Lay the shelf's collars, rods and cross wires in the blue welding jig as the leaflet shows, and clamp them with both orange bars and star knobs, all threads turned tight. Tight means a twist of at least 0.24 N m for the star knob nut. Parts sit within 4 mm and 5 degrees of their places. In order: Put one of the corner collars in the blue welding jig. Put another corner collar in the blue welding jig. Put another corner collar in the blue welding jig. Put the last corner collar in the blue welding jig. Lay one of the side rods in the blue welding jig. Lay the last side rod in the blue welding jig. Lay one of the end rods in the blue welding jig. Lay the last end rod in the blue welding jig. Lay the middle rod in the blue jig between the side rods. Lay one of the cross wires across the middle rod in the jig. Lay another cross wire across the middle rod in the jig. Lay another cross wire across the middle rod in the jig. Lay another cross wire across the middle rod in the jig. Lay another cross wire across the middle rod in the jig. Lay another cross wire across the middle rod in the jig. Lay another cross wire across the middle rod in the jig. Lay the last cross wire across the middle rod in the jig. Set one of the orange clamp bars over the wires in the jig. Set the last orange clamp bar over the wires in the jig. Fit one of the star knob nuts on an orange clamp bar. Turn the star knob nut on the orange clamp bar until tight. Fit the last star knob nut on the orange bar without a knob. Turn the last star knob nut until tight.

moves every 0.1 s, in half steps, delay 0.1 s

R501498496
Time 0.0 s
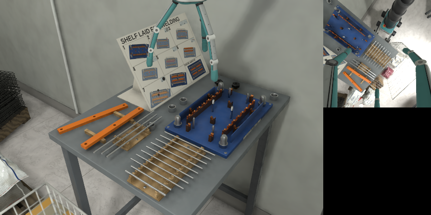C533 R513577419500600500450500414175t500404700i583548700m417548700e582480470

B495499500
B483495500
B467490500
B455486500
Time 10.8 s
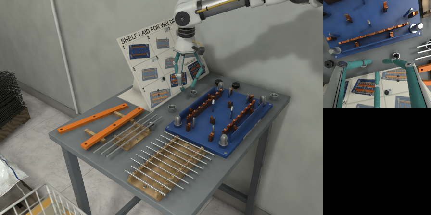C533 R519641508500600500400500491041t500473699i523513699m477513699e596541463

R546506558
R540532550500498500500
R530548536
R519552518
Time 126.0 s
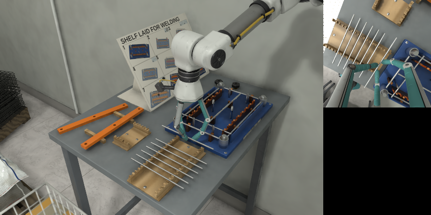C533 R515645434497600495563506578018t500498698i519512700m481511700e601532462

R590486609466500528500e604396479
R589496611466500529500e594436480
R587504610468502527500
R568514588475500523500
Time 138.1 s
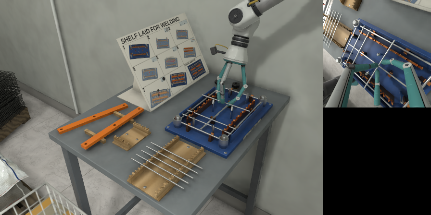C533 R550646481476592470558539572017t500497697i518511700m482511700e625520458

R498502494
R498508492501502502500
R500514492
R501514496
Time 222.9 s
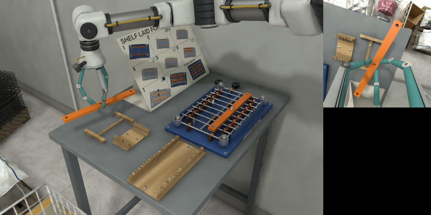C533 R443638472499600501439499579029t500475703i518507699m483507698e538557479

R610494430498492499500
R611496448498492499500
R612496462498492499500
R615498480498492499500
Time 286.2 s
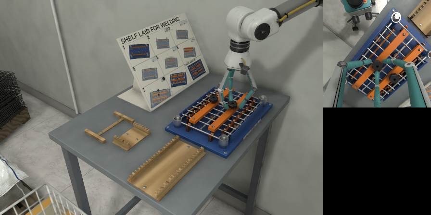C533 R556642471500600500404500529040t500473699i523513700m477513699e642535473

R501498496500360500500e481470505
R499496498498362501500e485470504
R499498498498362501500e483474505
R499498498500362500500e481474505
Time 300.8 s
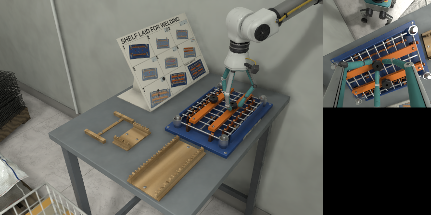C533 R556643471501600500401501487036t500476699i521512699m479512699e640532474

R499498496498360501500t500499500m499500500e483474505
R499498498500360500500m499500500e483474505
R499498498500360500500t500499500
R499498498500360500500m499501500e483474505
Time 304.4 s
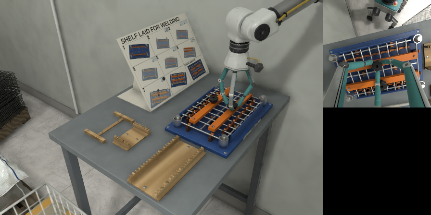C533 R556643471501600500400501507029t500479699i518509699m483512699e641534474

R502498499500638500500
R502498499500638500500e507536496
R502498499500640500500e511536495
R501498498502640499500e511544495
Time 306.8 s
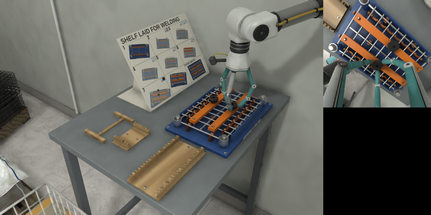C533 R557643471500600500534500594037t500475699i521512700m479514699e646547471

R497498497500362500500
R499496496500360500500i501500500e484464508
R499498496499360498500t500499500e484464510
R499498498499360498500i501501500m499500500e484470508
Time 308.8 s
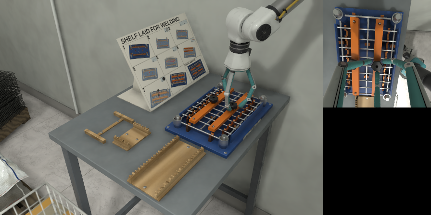C533 R556643471500600500559500420039t500474700i522513700m477513699e633519475

R499498496500368500500
R499498498500406500500e486486502
hold
hold
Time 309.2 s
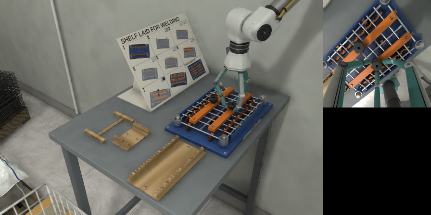C533 R556643471500600500595500468039t500474700i522513700m477513699e631516475

R501498498
R501498498500500500500
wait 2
R499498498500506500500t500504500i497498500m502498500
R499498496500514500500t500506500i495497500m504497500
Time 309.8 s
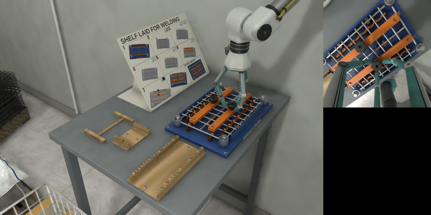C533 R556643471500600500595500469039t500474700i522513700m477513699e631516474

R499498496500524500500t500506500
R499498496500534500500t500501500i495497500m504498500
R501498498500552500500t500503499i498499499m501499500e501514502
R501498498500570500500t500510497i488494496m510494497
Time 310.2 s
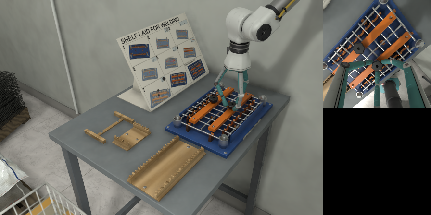C533 R556643471500600500589500455032t500477700i519510700m481512700e631517474

R501498498500596500500t500519494i478489492m519488493e509526502
R501498498500618500500t500523492i472486489m526484489e515530502
R501498498502634499500m525484489
R501496496502640499500e513532503
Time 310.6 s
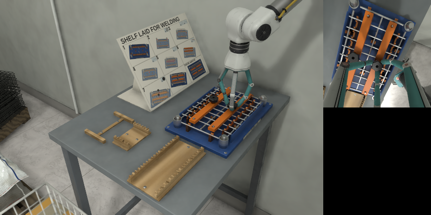C533 R556643471500600500550500414028t500480699i518510699m482511699e634521474

R501496496502640499500t500518494i478487491m521486491
R499496496500640500500t500516495i480489492m519488492e513534501
R499496498500640500500t500515496i481490493m517489494e513534501
R499496498500640500500m518489493
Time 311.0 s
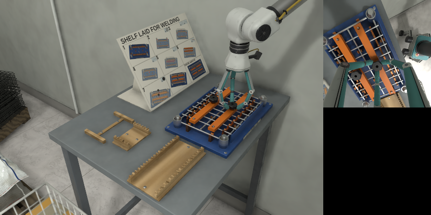C533 R556643471500600500470500404029t500480699i518510699m482511699e637526474

R499496498502640499500e513534501
R499498498502640499500
R499498498502642499500e516538500
R499498498500642500500
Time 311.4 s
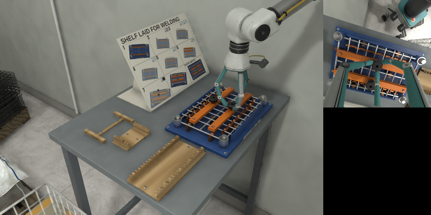C533 R556643471501600500410501457029t500480699i518510700m482511699e639531474

R499498498500642500500e512540497
R499498498502640499500m517487493
R499496498502640499500e512538497
R501496498502638499500e514538496
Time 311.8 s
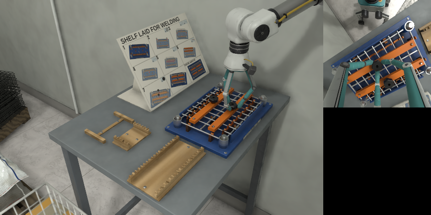C533 R556644471501600500408501538029t500480699i518510700m482511699e642536473

R501498498500624500500
R501498498500608500500t500516495i479489492m518487493e505532497
R501498498502598499500i477489491m519486492
R501498498502594499500t500519494i474487490m521484491e508528498
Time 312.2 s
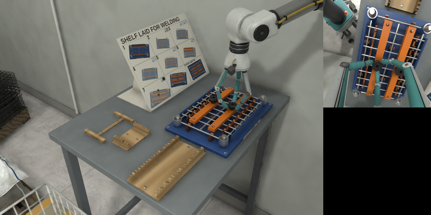C533 R556644471500600500456501590029t500480699i518510699m482511699e644542472

R501496498502592499500t500520493i473487489m523483490
R501498498500592500500t500521493i471487488m523482489e503530497
R501498498500592500500
R501498498500592500500i471488489e507534494
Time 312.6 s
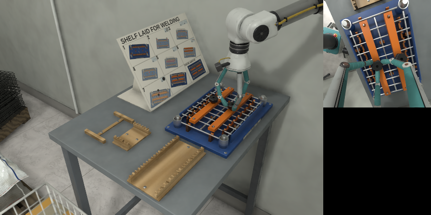C533 R556644471500600500509500600028t500480699i519509699m483512699e645546472

R501498498500592500500
R499498498502588499500i470490488m520480490
R500496500502572499500i468492488m519478490e499520498
R500496500502554499500i467493488m517477491
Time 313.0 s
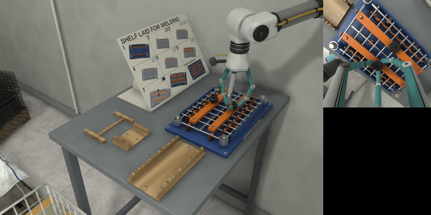C533 R556644471500600500557500582029t500480699i521507699m486513698e646550471

R500498500500540500500
R501498498500486500500i466497489m516474490
Ri466499489m515472490
hold
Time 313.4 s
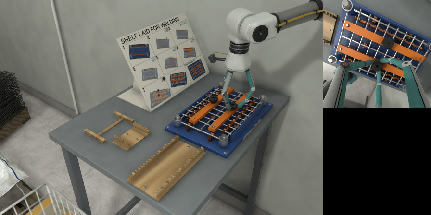C533 R556644471500600500567500575028t500480699i520505699m485515699e646550471

Rt501521493i466498489m517471490
R503498495
Rt500511497i484497496m511488496
R503496495t500501500i501500500m501500500
R503492495t500499500m499500500
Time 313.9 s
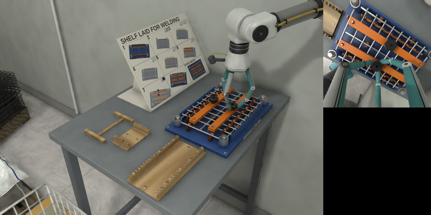C533 R556644471500600500562500579029t500480699i519507699m483514699e646549471

R503486495t500498500i501501500m498500500e500502500
R501468496500494500500t500498500m497500500e500498500
R498442494500486500500t500498500i501502500m498501500e500490500
R492420492500476500500t500492500i506507500m492503500e495482503
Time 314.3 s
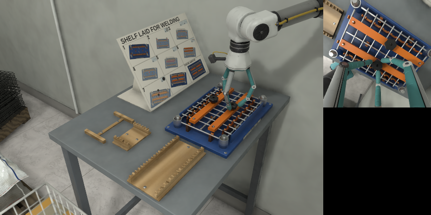C533 R556641471500600500561500579035t500476700i522508700m481515699e647549470

R482408488500466500500t500487500i511510500m487505500e488480509
R469412483500462500500t500486500i511510500m486505500e472484518
R455422477499462498500m491503500
R447442472499468498500
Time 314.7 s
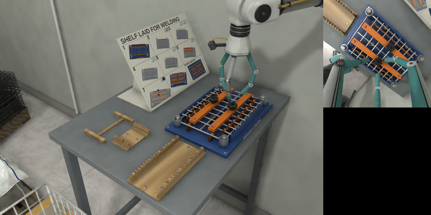C533 R553626469500600500545500589063t500462700i533518700m467520699e644545472

R447464470499476498500m499500500e440496530
R459482476500484500500e452502521
R475492484e472506511
R490496492
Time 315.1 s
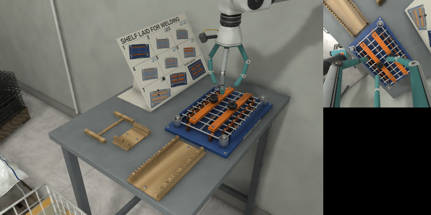C533 R545620465501600500532499595067t500460700i534520700m466520699e636545476

hold
hold
hold
hold
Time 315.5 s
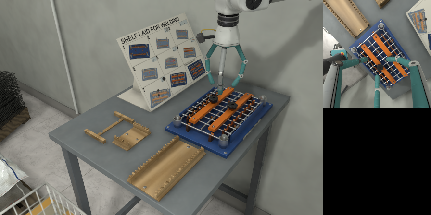C533 R544620465500600500531500595067t500460700i534520700m466520699e635545476

hold
hold
hold
hold
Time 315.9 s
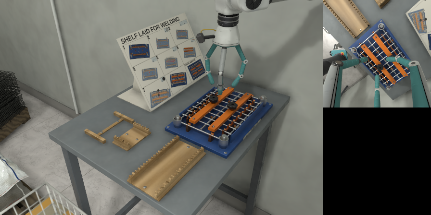C533 R544620465500600500531500595067t500460700i534520700m466520699e635545476

hold
hold
hold
hold
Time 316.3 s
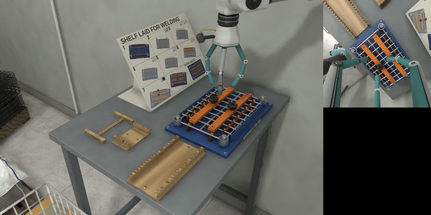C533 R544620465500600500531500595067t500460700i534520700m466520699e635545476

done
